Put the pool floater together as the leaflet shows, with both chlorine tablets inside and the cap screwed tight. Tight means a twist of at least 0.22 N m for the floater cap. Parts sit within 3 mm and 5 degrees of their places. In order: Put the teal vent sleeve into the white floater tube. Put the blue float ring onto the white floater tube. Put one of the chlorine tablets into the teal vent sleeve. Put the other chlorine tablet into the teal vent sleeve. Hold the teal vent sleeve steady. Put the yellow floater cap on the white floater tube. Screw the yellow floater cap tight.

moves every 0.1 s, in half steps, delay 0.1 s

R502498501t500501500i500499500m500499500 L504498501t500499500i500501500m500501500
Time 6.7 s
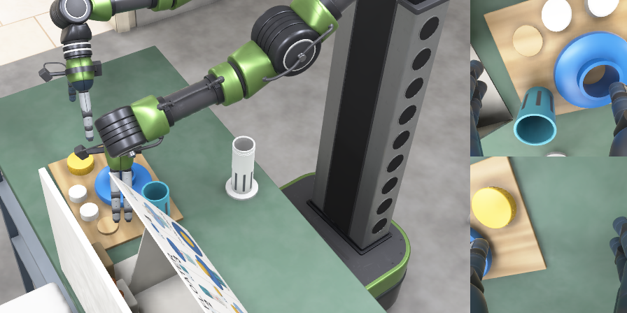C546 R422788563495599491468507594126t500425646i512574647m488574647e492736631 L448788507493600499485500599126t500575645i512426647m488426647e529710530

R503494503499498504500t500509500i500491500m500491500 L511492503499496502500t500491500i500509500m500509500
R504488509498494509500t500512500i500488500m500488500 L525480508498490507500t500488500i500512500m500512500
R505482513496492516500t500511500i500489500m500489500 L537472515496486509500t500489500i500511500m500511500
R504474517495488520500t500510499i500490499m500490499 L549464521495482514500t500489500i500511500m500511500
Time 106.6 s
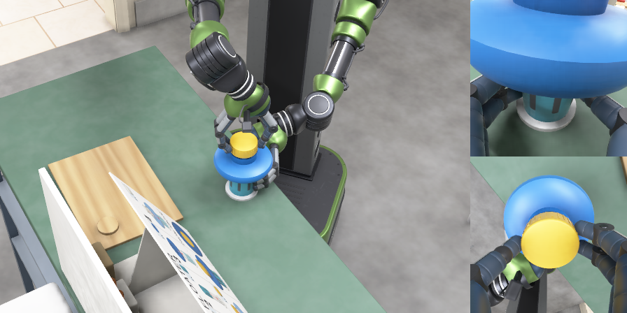C546 R511774527499600501400499504052t500466645i512534647m488535647e488720612 L512802529453523415412500548049t500534645i512468646m488468646e585748637

R500500502498640499500t500512498i500491499m500491499
R500500502498640499500
R500500502498632500500
R502500500496594501500
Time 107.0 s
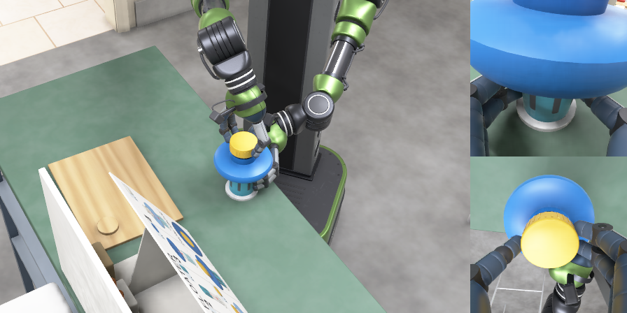C546 R511774527500600501438499579050t500466645i512533647m488535647e489730624 L512802529453523415412500548049t500534645i512468646m488468646e585748637

hold
hold
hold
hold
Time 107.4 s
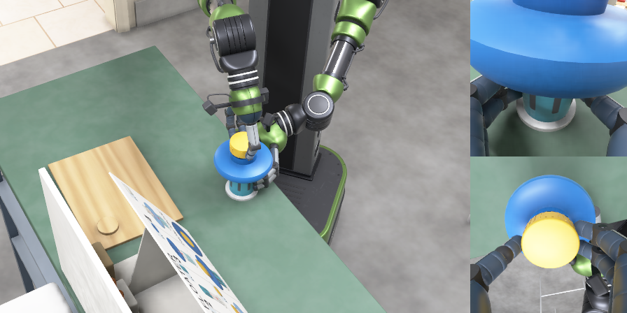C546 R511774527500600500465500594050t500467645i512534647m488535647e491733627 L512802529453523415412500548049t500534645i512468646m488468646e585748637

R502500501500500500500t500508498i500493499m500493499
R502502501500498500500t500503500i500498500m500498500
R502500501500492500500t500499500i500501500m500501500
R502500501500476500500t500498500i500502500m500502500
R502500501500436502500t500497500i500503500m500503500
R500500502500394502500t500496500i500504500m500504500
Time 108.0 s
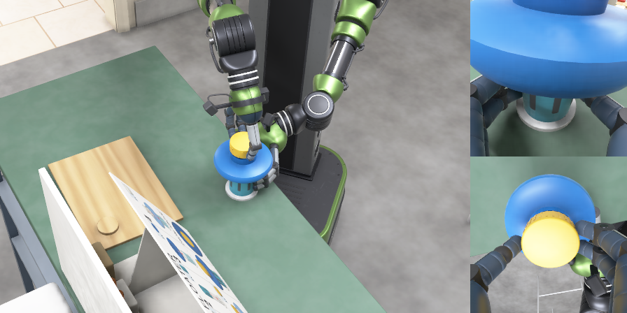C546 R511774527500600500461500592054t500465646i512536647m488536647e491732627 L512802529453523415412500548049t500534645i512468646m488468646e585748637

R500498500500368500500m500502500
R500498500500358498500t500497500i500502500
R500496500501356498500
R502498501501354498500
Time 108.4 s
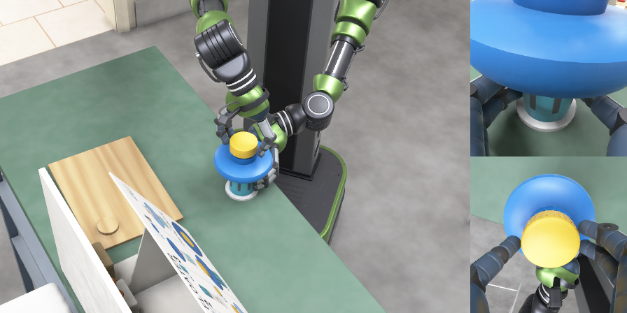C546 R511774527498600500410498544060t500461646i512539647m488539647e488728620 L512802529453523415412500548049t500534645i512468646m488468646e585748637

R502498501501356498500
R503496503501364498500
R501494504503406497500
R501496504504452499500
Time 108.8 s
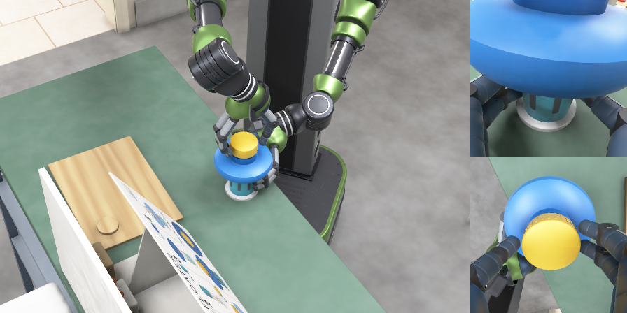C546 R512774527499600499409499459061t500460646i512539647m488539647e489714606 L512802529453523415412500548049t500534645i512468646m488468646e585748637

R499498502502486500500 Lt500478495i500517496m500517496
hold
hold
R497500503500506500500t500504500i500496500m500496500
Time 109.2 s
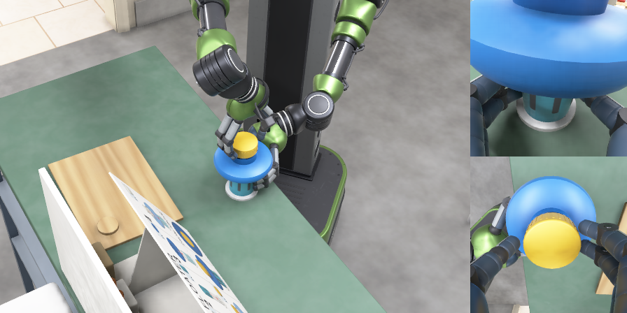C546 R512774527500600500420500440061t500460646i512539647m488539647e490709602 L512802529453523415412500548049t500534645i512468646m488468646e585748637

R496500501500514500500t500505500i500495500m500495500
R496500501500518500500t500505500m500495500
R496500501500524500500t500505500i500495500m500500499
R498500500498560500500t500505500i500495500m500501500
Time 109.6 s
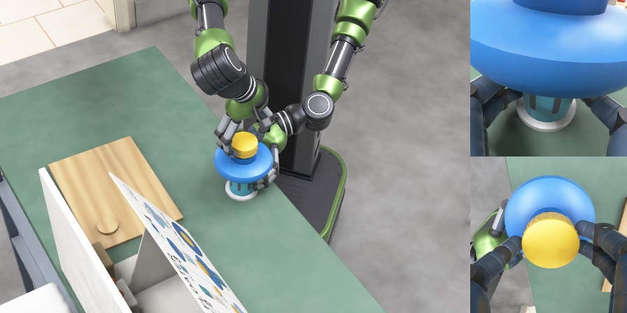C546 R512774527500600500415500447054t500465646i512535647m488536647e489710603 L512802529453523415412500548049t500534645i512468646m488468646e585748637

R498502500498600500500t500503499i500498499m500497499
R499500502500630500500t500507499i500495499m500494500
R499500502500640500500t500511498i500492499m500490499
R499500502500642500500t500511498i500492499
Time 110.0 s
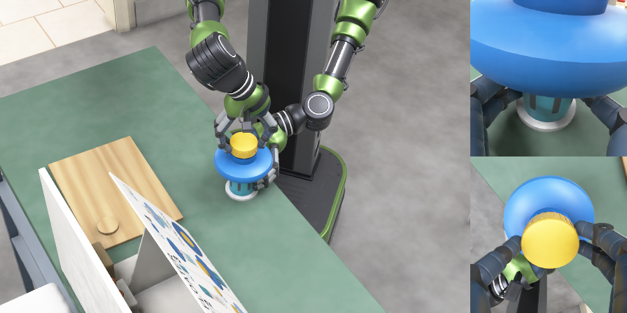C546 R511774527499600501400499504051t500466645i512534647m488535646e488720612 L512802529453523415412500548049t500534645i512468646m488468646e585748637

R499500502498642500500t500512498i500491499
R499500502498642500500i500491498
R500500502496634499500
R500500500496592499500
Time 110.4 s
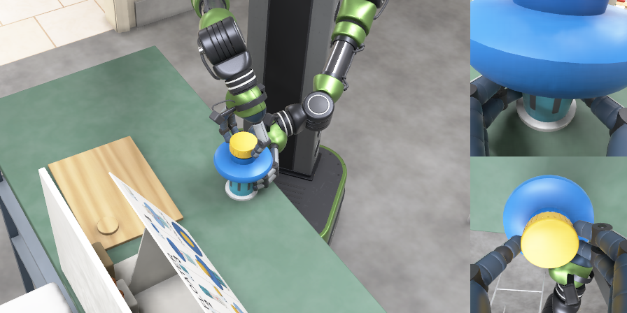C546 R511774527500600502439498579050t500466645i512533647m488534647e489730624 L512802529453523415412500548049t500534645i512468646m488468646e585748637

R502500500496546501500
hold
hold
hold
